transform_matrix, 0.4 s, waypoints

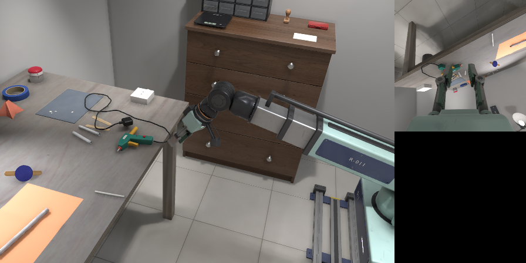R 755 12 160, 56 4 -83, 33 90 27, 35. Base. Camera 461 879 855, 21 -79 -58, -95 -30 6
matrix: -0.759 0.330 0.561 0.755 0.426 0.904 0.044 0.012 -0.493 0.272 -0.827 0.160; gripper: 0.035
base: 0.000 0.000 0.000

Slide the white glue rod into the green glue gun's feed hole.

matrix: -0.899 -0.099 0.426 0.853 -0.085 0.995 0.053 0.155 -0.430 0.011 -0.903 0.110; gripper: 0.030
